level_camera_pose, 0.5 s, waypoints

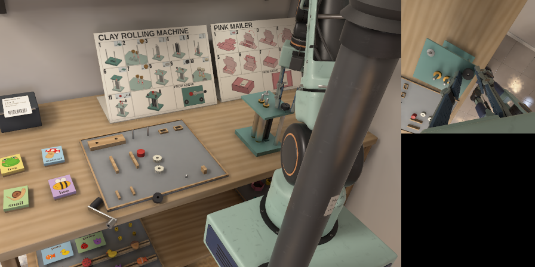R 310 521 945, 0 100 0, 94 0 -33, 35. Base. Camera 698, 5 57 82, 100 -9 0
R578630486500600500594500467035 B500500500

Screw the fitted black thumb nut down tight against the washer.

R578630486500600500572500570035
